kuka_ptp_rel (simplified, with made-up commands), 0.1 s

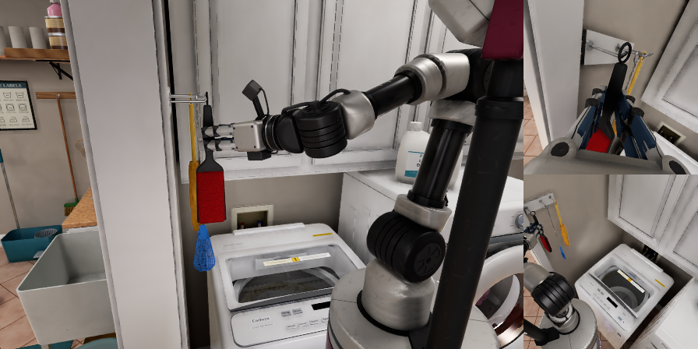R joints -33 -21 132 -92 57 -71, 449 17 1677, 89 -42 -17, -43 -90 0, 24. Torso joints 380. Camera 217 625 1802, 19 -93 -30, -98 -20 1

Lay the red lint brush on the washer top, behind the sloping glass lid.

PTP_REL {A1 -0.35, A2 -1.45, A3 0.98, A4 0.43, A5 0.33, A6 -0.59}
GRIP(0.2)
